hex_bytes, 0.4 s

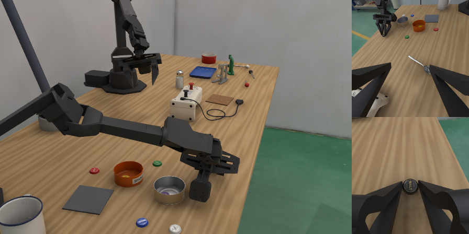R 119 519 789, 22 73 65, 94 1 -33, 27. L -106 373 1090, 16 68 -72, -98 20 -2, 66. Camera 1332, 1 41 91, 100 -2 0

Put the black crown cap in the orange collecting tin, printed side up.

A2A7075097477C68A7A5F800800800800800800000
